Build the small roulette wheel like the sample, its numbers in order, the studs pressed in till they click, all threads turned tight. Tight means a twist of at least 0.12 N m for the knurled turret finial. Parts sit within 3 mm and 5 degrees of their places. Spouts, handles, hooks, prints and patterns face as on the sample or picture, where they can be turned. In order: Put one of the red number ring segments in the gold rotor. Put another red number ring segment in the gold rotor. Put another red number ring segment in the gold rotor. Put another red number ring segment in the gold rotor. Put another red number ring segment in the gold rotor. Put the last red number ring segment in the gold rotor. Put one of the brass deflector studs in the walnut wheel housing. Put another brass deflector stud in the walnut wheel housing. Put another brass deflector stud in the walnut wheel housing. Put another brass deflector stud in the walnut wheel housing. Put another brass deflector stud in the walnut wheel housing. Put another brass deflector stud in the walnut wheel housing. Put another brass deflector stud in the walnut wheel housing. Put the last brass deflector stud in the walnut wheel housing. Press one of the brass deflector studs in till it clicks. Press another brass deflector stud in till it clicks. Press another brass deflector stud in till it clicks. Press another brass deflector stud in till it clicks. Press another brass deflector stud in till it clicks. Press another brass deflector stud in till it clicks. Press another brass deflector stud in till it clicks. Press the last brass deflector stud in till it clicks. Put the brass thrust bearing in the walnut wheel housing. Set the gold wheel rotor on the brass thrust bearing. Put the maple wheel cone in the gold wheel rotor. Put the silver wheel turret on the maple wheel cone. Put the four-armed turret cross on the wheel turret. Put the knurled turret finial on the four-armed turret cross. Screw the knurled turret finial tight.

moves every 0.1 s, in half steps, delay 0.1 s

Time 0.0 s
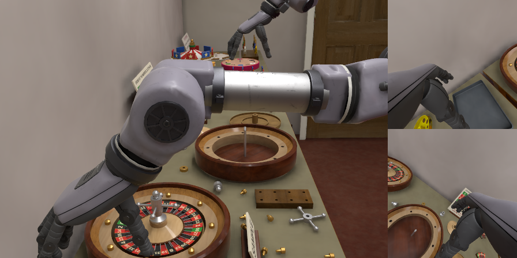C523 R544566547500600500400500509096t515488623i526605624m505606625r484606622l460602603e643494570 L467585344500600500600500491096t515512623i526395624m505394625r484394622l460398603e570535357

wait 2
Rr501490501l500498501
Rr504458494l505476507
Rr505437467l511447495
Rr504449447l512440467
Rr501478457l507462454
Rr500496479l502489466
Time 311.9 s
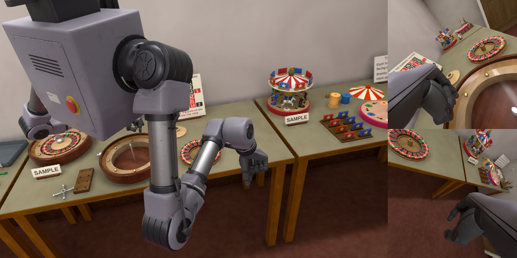C534 R536661408498593462552533579010t515529624i522564626m505544574r489540566l473538559e480626346 L413689535513599509411515456000t521456580i520453625m505457574r489460567l473462559e347619458

B533483500
B521490500
hold
hold
hold
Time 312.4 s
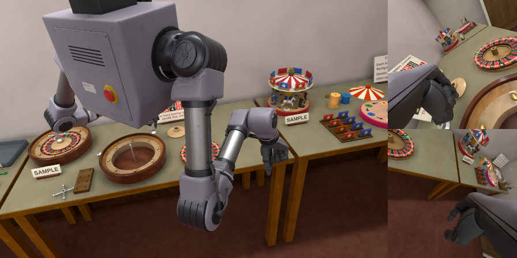C534 R549661415498593462552533579010t515529624i522564626m505544574r489540566l473538559e490626352 L426689542513599508411515456000t521456580i520453625m505457574r489460567l473462560e357619463

hold
hold
hold
L497500497
L484502485500506500500
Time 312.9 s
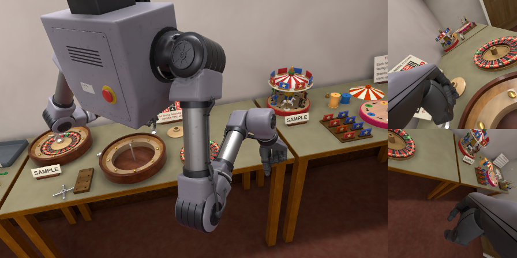C534 R548661415498593462552533579010t515529624i522564626m505544574r489540566l473538559e490626351 L426689541513599508411515456000t521456580i520453625m505457574r489460567l473462559e356619463

L470506471497514499500
L460520462497518499500
L463532465497516499500
L476538477
L493532492499504498500
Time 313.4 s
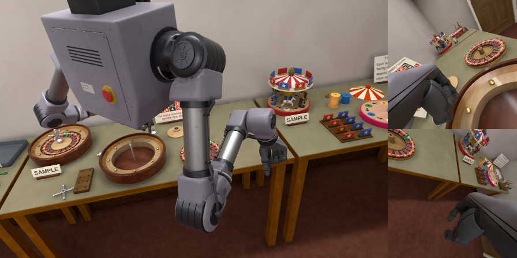C534 R548661415498593462552533579010t515529624i522564626m505544574r489540566l473538559e490626351 L418694533514599505407515467000t521456580i520453625m505457574r489460567l473462559e349613464

L499524498
L500516500
hold
L500502500
hold
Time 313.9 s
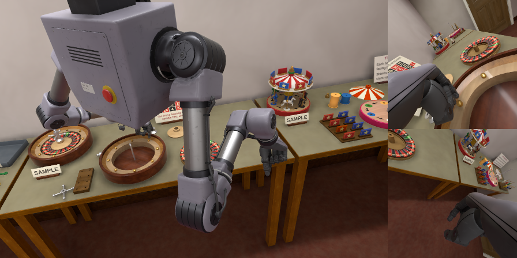C534 R548661415498593462552533579010t515529624i522564626m505544574r489540566l473538559e490626351 L417698533515599505407516468000t521456580i520453625m505457574r489460567l473462559e351615463

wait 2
L500504500
L500508500
L500510500
L500512500
L499512498
